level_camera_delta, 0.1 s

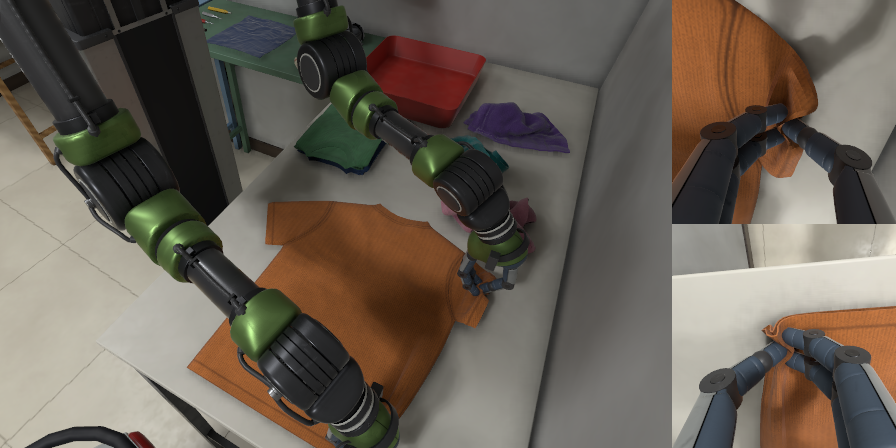R 38 635 129, 4 100 -2, -88 5 46, 0, tips 0 -5 146, 12 7 146, -12 7 146. L 265 620 388, 4 100 -2, 89 -5 -46, 0, tips 0 7 145, 12 -6 147, -12 -4 147. Base. Camera 659, 0 76 65, 100 0 0

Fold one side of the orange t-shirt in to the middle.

R496493502497500495501t500529482i500478488m500478489 L487478507497500495500t500472482i500523488m500522488
